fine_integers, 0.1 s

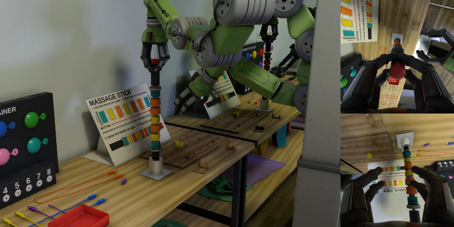R 412 -189 1008, 60 -14 -79, 23 97 0, 62, tips 18 -40 147, 18 39 147, -18 39 147, -18 -39 147. L 532 -163 1150, 0 0 -100, -100 -5 0, 3, tips 19 11 145, 18 -8 146, -18 -7 147, -18 8 146. Base. Camera -235 1155 1414, 45 -85 -28, -88 -47 0
41153,-18931,100811,2820,24611,-981,6234,1842,-3950,14661,1842,3884,14679,-1842,3884,14679,-1842,-3884,14678,53224,-16254,114971,22731,-21661,4,298,1906,1056,14544,1842,-842,14604,-1842,-721,14715,-1842,765,14627,0,0,0

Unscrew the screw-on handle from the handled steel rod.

41142,-18933,100819,2817,24603,-990,6287,1842,-3916,14665,1842,3920,14681,-1842,3920,14681,-1842,-3921,14681,53116,-16275,114979,22150,-22246,-25,560,1905,1302,14544,1842,-937,14603,-1842,-915,14715,-1842,957,14626,-3,-5,-1
